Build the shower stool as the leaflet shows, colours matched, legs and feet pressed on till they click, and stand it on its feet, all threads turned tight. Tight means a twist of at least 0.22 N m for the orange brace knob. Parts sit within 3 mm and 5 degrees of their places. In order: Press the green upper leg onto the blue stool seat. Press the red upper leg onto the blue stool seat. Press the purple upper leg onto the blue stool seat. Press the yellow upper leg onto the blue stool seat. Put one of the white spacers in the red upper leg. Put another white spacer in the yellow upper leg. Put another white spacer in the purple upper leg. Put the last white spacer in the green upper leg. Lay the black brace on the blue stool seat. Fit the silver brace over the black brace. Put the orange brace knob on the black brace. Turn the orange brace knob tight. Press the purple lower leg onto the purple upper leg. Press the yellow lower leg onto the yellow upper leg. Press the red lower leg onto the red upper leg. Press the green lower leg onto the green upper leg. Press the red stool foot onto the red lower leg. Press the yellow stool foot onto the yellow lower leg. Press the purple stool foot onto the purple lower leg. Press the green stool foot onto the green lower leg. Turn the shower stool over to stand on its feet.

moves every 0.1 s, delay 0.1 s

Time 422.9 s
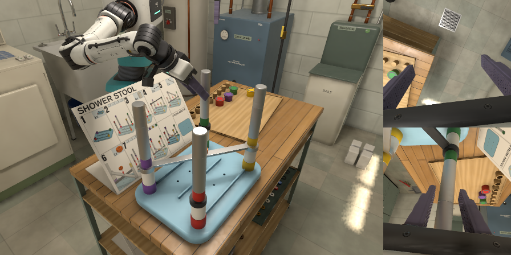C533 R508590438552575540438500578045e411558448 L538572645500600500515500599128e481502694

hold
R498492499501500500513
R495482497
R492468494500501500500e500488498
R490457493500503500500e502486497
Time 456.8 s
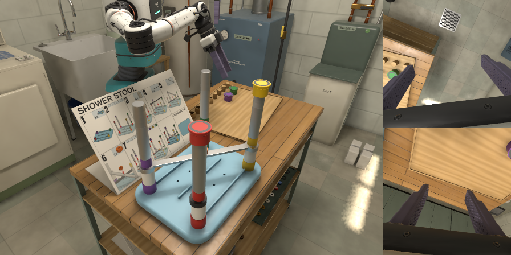C533 R539599503546587484531501595071e463549454 L537571645500600500515500599128e481502694

R505532543502507504500
R505533542502507504500
R506533541502506504500
R506533541502506503500
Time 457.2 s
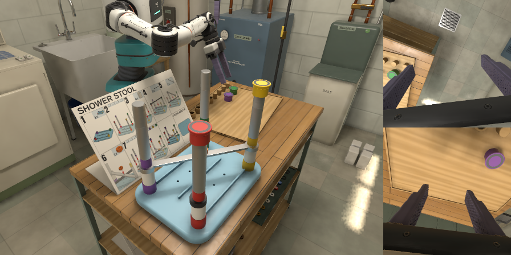C533 R541613522538591482541501591071e480555468 L537572645500600500515500599128e481502694

R506534541502506503500e524517537
R506535540502506503500e520516537
R507533536502504502500
R507530530502502501500
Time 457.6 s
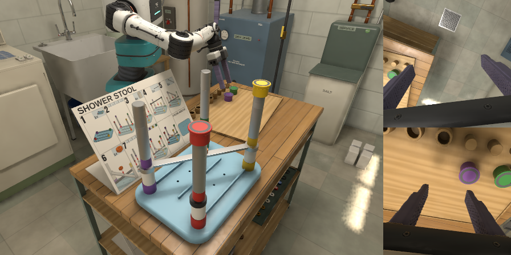C533 R544628540531593481550501587071e491563484 L537571645500600500515500599128e481502694

R505523519501501500500
R504515509
R502507503
R501502500
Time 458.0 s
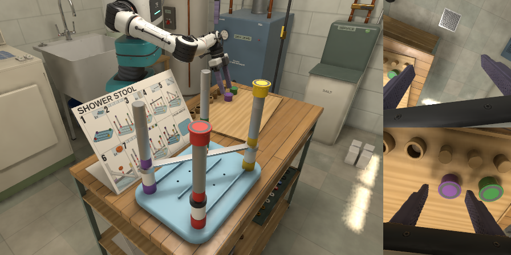C533 R546639549529594481552501585071e494569494 L538572645500600500515500599128e481502694

hold
hold
R504504500501500500500
R507509499
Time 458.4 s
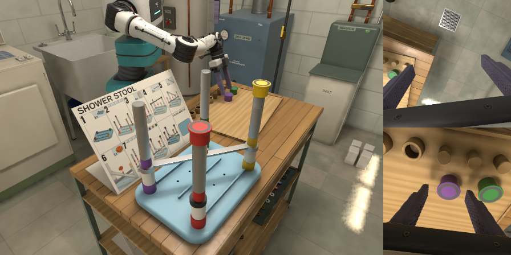C533 R546639549529594481552501585071e494569494 L537572645500600500515500599128e481502695

R507514498501500500500
R506517497
R505515497
R504511498
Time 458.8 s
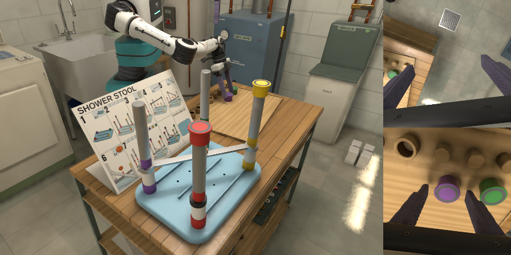C533 R549645548529594483552500585071e493572495 L538572645500600500515500599128e481502695

R502506499
hold
hold
R500500500500501500460
R500500500500501500460
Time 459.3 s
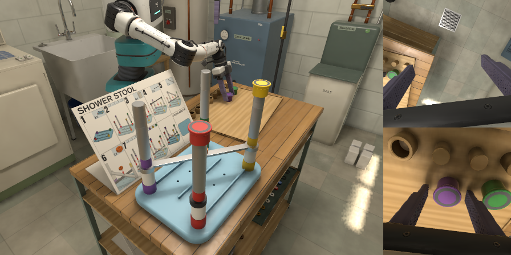C533 R550648548529594483552499585071e493573495 L537572645500600500515500599128e481502695

R500500501500500500460
hold
R500500500500500500460
R500500500500500500460
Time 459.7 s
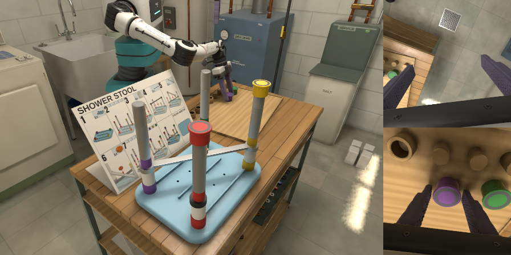C533 R550648548529594482553500585049e493573495 L537572645500600500515500599128e481502695

R500500500500500500490
R500500500500500500490
R500500500500500500490
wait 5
R500491500
R499482498e503488495
R495472489
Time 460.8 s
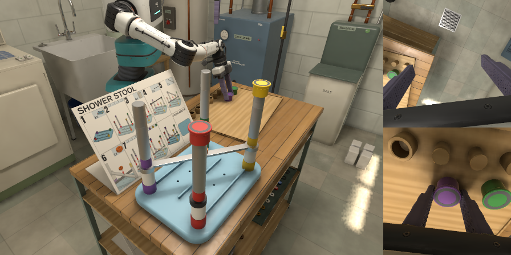C533 R550647548529594483552499585048e493573495 L538572645500600500515500599128e481502695

R489466478
R484466468
R480470461
R478473458
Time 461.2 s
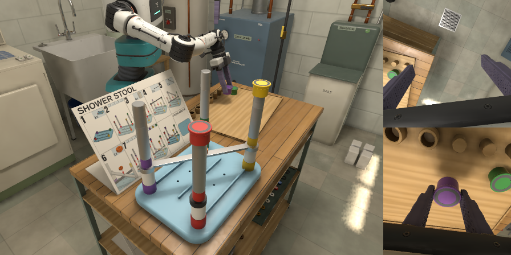C533 R546633539530594483552499585048e490566484 L538572645500600500515500599128e481502695

R477475456e473483460
R476477456500499501500e469482461
R475478456500498501500e464484463
R474478457499497501500e461485466
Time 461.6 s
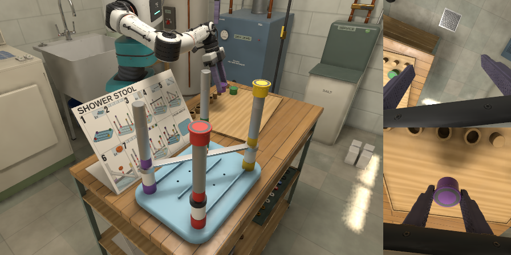C533 R536622520530594483552499586048e478559467 L538572645500600500515500599128e481502695

R474478457499497501500e457484468
R473477458500497501500
R473476459500497501500
R472475460499497501500
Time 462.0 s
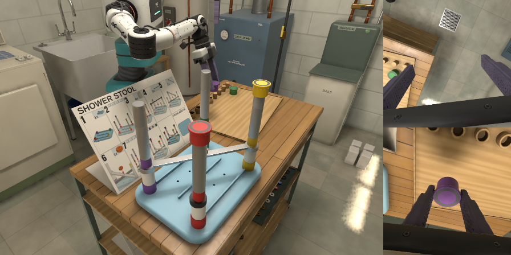C533 R524612502530594485547499588048e459552452 L538572645500600500515500599128e481502695

R472474461499497501500
R471473463500497500500
R471471464500497500500
R470470465500497501500
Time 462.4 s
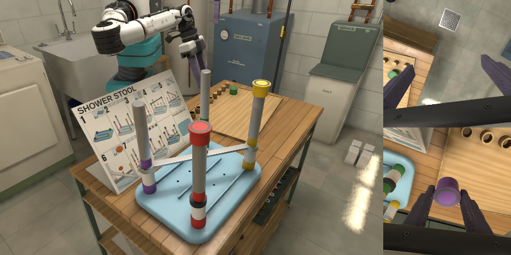C533 R512600485531594486543499590048e435546445 L538572645500600500515500599128e481502695

R470469467500497501500
R471468468500497500500
R471467468499497500500
R470467468499497501500
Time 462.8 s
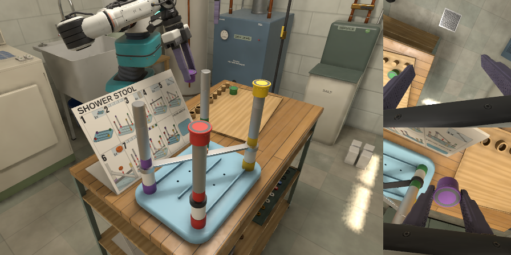C533 R499586471532594488538499592048e412543446 L538572645500600500515500599128e481502695

R471467468500497501500
R472467467500497501500e478505506
R472468466500497501500e485507505
R473470464500498501500e488504504
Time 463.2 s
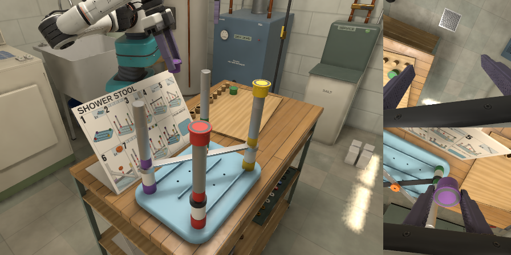C533 R486572457533594490533499594048e399543450 L537571645500600500515500599128e481502695

R475473461499498501500e488495505 Le500498499
R478476457499497500500e487487506 Le499499499
R481480454499497500500e490482506
R485485451499497500500e493480505
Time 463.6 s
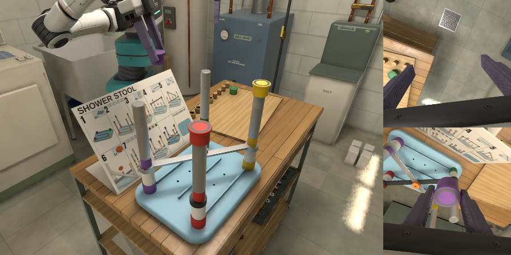C533 R474559440533594492529499596048e393542452 L537572645500600500515500599128e481501694

R489491448499497500500e499478503
R493497446499498500500e503477502
R496501445498498500500e509481499
R499505444498498500500e520490493
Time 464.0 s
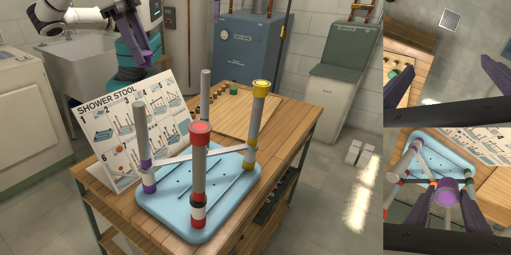C533 R469555418533594494524498597048e392532454 L537572645500600500515500599128e481502694

R502509445498498500500
R503512453
R504512461498500500500
R504512470499500500500
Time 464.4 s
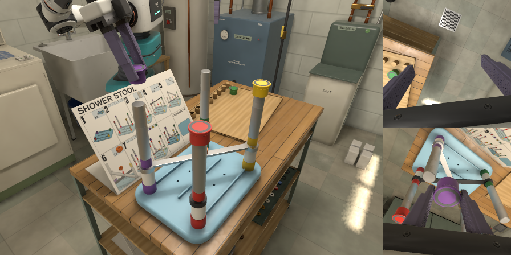C533 R468558395534594495520498598048e403531449 L538572645500600500515500599128e481501694

R503513481e517505495
R502510489e507500498
R501504495e502498499
hold
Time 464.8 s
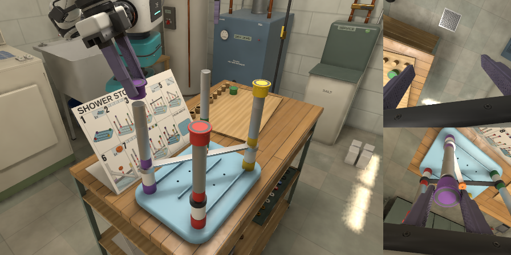C533 R469562386534594494520499598048e411533447 L538572645500600500515500599128e481501694

hold
hold
hold
R500503501
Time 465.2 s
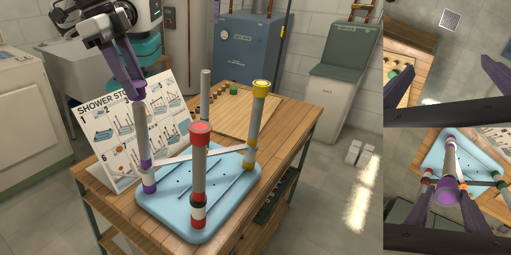C533 R469563386534594494520499598048e411533447 L538572645500600500515500599128e481501694

R500507501
R500508501
R500508501500500501500
R500508500
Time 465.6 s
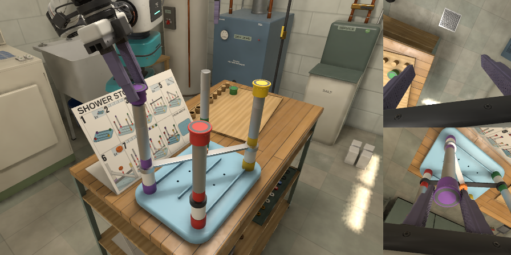C533 R470565386534594494520499598048e409534447 L537572645500600500515500599128e481501694

R500509500
R500510500
R500512500
R500512500
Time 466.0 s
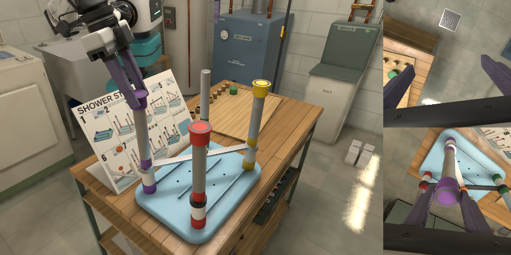C533 R470570386533594494520500598048e407533448 L537572645500600500515500599128e481501694

R499511500
R499512500
R499513500
R500518500
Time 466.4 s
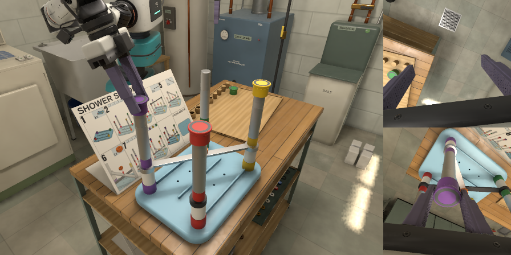C533 R469573386534594493520500598048e404533449 L537572645500600500515500599128e481501694

R500521500
R500521500
R500520500
R500513500
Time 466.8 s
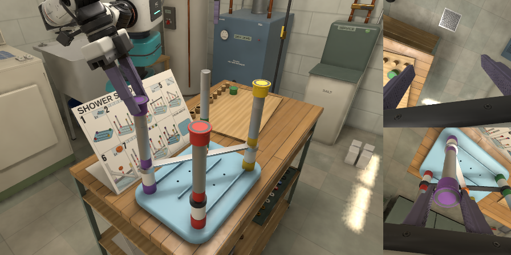C533 R469573386536593491520501598048e402532449 L537572646500600500515500599128e481501694

R500507500
R500502500
R500499500
hold
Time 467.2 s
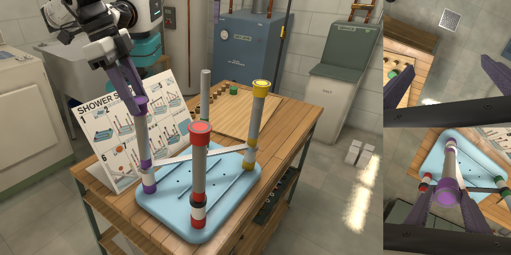C533 R469574386533594493520500598048e404533449 L537572645500600500515500599128e481501694

hold
hold
R500499501501500499515
hold
hold
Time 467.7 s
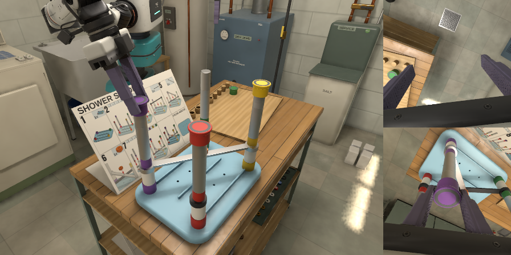C533 R469574386533594493520500598048e405533449 L538571645500600500515500599128e481501694

hold
R500500500
hold
hold
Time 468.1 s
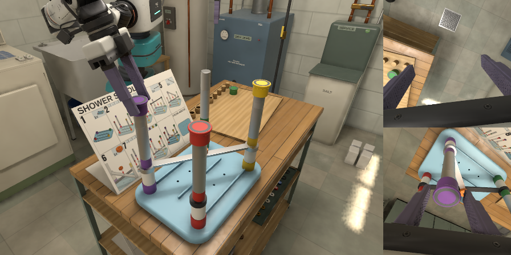C533 R469573386534594494520499598063e405533449 L538571645500600500515500599128e481501694

hold
R497493501499500501500
R494484502499500501508
R492475505
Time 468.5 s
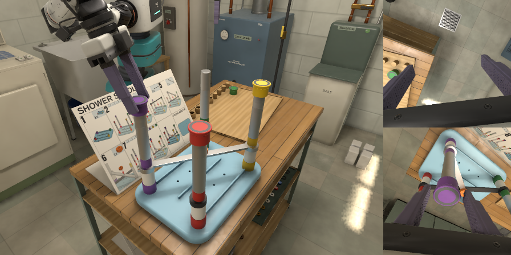C533 R469571387533594493520500598063e405533449 L538571645500600500515500599128e481501694

R493471510
R499476522
R506485534
R513496543
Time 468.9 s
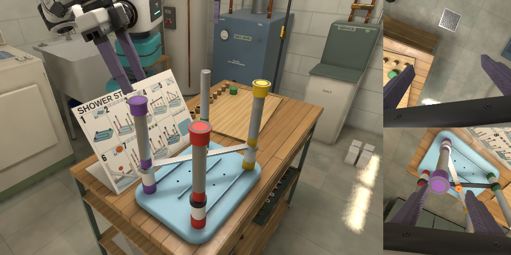C533 R467560394533594493520501598071e403531450 L538571645500600500515500599128e481501694

R518506548
R521512549
R522515548
R523517547
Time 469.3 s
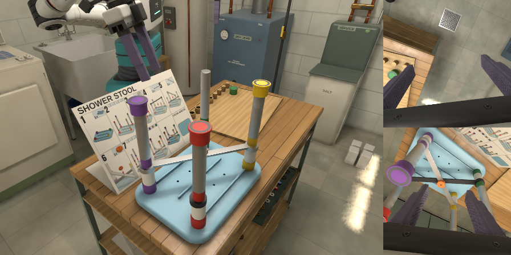C533 R475563414533594492520501598071e394529453 L537571645500600500515500599128e481501694

R524517547
R525518547
R525519546
R525520546
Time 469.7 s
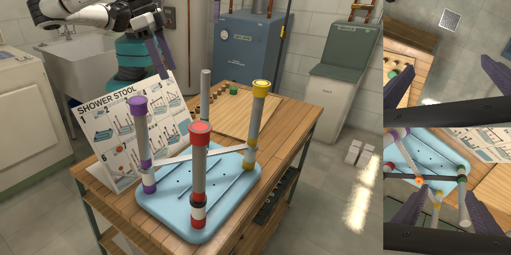C533 R485570434533594492520501598071e393529454 L537571645500600500515500599128e481501694

R524519545
R524519545
R525519544
R525518544
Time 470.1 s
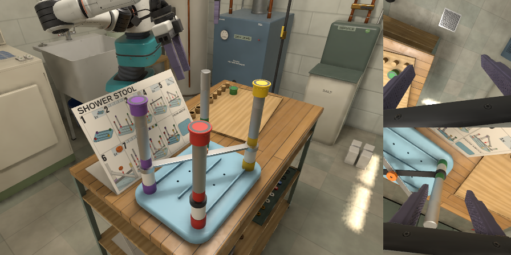C533 R496579454533594492520501598071e400531450 L537571645500600500515500599128e481501694

R525517544
R526516545
R526515545
R526513545
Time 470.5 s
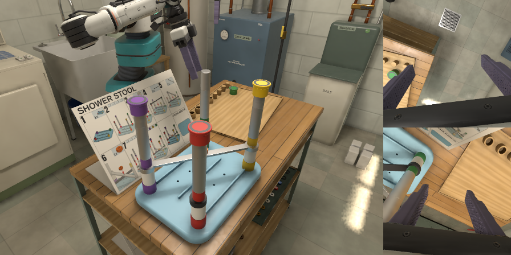C533 R507586473533594493520500598071e418542445 L537571645500600500515500599128e481501694

R527511545e559531506
R527510546
R527508546
R527508547e555512522
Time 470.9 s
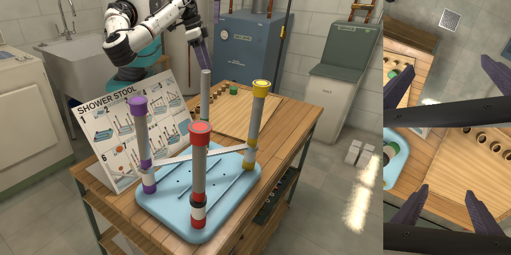C533 R519591493533594493520500598071e445556448 L537571645500600500515500599128e481501694

R526508547e548499522
R525509546e543496523
R523512546e540496526
R522517546e536498527
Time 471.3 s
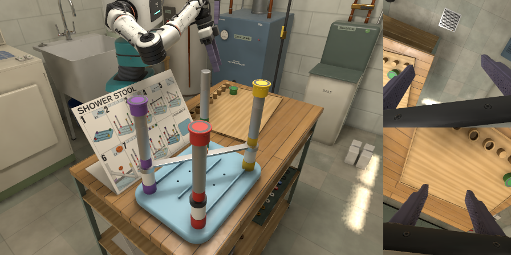C533 R530595513532594493520501598071e467558458 L537572645500600500515500599128e481501694

R521520545e533503530
R519524544e528510530
R518527543
R517529542
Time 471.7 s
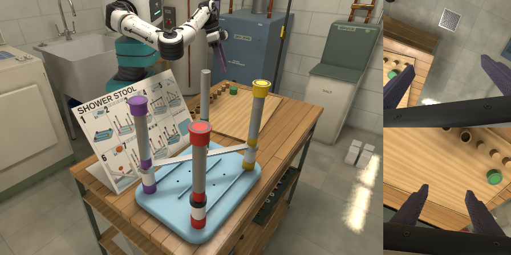C533 R539604533532594492520501598071e483559471 L537572645500600500515500599128e481501694

R516530542
R516531541
R516533539
R516535538
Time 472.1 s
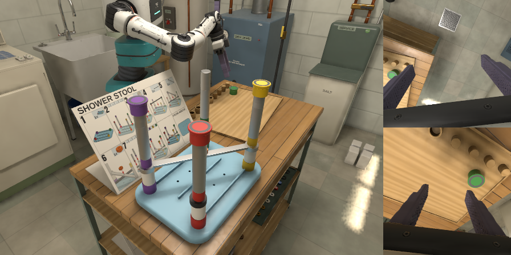C533 R547617551533594492520501598071e492565487 L538571645500600500515500599128e481501694

R515536536
R515535531
R513533524
R510526514
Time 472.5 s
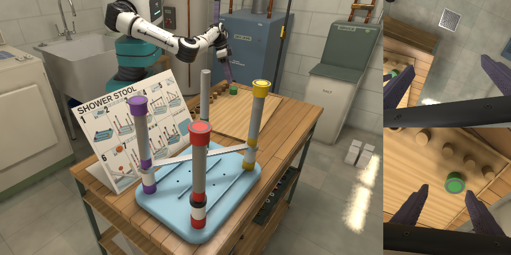C533 R554632566533594492520501598071e496572503 L538572645500600500515500599128e481501694

R506517506
R503509501
hold
hold
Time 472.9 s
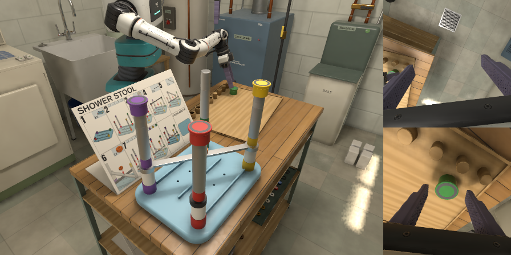C533 R556639569533594493520500598071e496575508 L537571645500600500515500599128e481501694

R500500500
R500501500
R503505500
R506509499
R507514499500500499500
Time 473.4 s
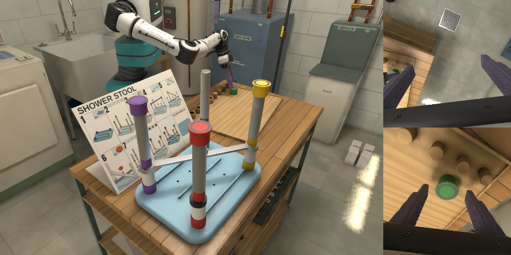C533 R556640568533594493520500598071e496576508 L537571645500600500515500599128e481501694

R507518498
R506516499
R504511500
R502506500
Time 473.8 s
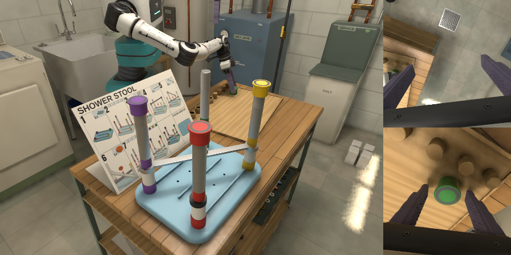C533 R559646568534594493520500598071e495578510 L537572645500600500515500599128e481501694

hold
hold
R500500500500500500460
R500500500500500500460
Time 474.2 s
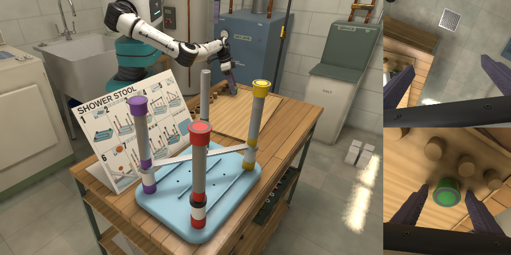C533 R560648568534594493520500598071e495579511 L537572645500600500515500599128e481501694

R500500500500500500460
R500500500500500500460
R500500500500500500490
R500500500500500500490
R500500500500500500490
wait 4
R500491500
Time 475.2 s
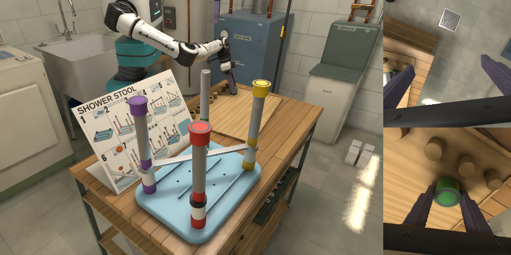C533 R560648568534594493520500598048e495579511 L537572645500600500515500599128e481501694

R499481499
R495469494
R489460487
R484457479e500482471
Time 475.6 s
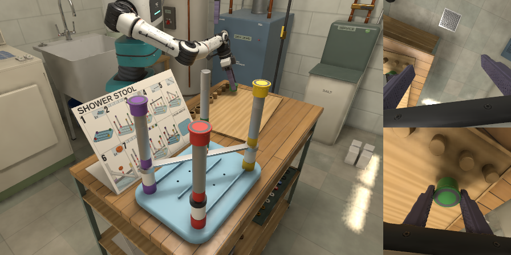C533 R559640567534594493520500598048e495576508 L538572645500600500515500599128e481501694

R480458473
R477460469
R476463466500499501500
R477464464
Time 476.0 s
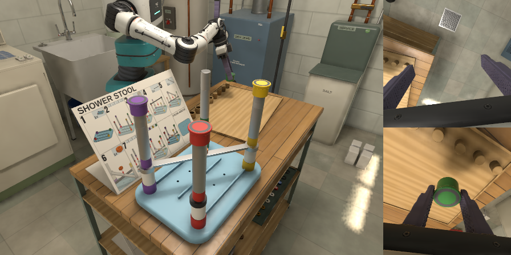C533 R551622556535594494520499598048e494570494 L538572645500600500515500599128e481501694

R478464463
R480463463499499501500
R483462463e484473467
R487461463e483467468
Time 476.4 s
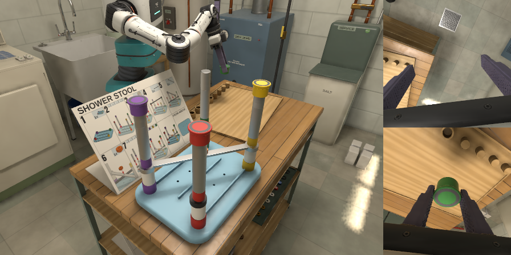C533 R541605540535594495518499598048e487564479 L537572645500600500515500599128e481501694

R491460462500499501500e481465471
R495461461e478466473
R497462459
R496466457500499500500
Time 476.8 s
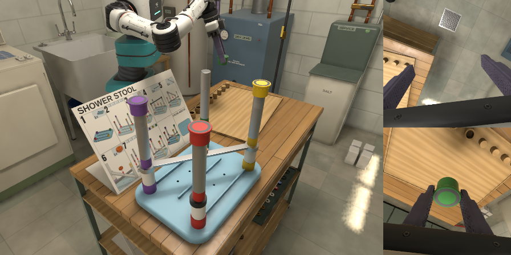C533 R537588524534594495516499599048e478549465 L538571645500600500515500599128e481501694

R495470455
R494473452
R491477450499499501500
R488481450
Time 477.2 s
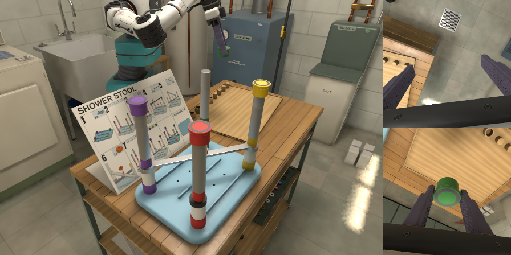C533 R535574504535594496515499599048e466544456 L537572645500600500515500599128e481501694

R486484450
R484486449500500500500
R483487449500499500500
R482489449
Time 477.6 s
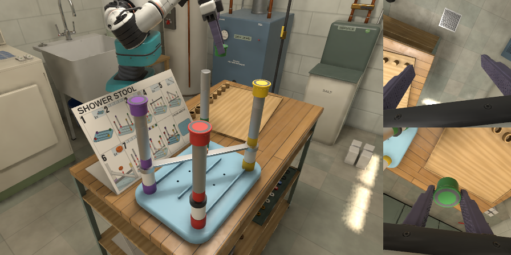C533 R528567482534594496514499599048e451542449 L538572645500600500515500599128e481501694

R482491449499499500500
R482492449
R481492450
R482495453
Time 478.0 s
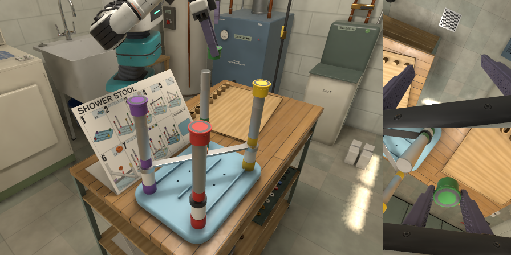C533 R520563459534594497512499599048e437542446 L537572645500600500515500599128e481501694

R484498459499500500500
R489501472
R494504485
hold
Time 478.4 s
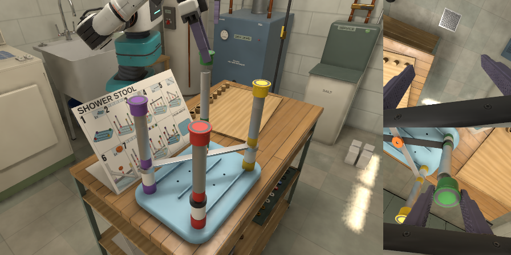C533 R513561442534594497512499599048e429542445 L537571645500600500515500599128e481501694

R500501499
hold
hold
R501503500
R501507501
